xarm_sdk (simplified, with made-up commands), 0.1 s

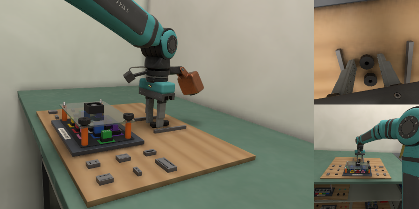R 585 449 32, 0 0 -100, -41 91 0, 39. Camera 411 -262 256, 24 94 -23, 97 -23 5
arm.set_servo_cartesian([585.3, 449.1, 31.7, 179.9, -0.1, -155.6])
arm.set_gripper_position(305)

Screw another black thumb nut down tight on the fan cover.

arm.set_servo_cartesian([585.3, 449.4, 28.2, 179.9, -0.1, -155.6])
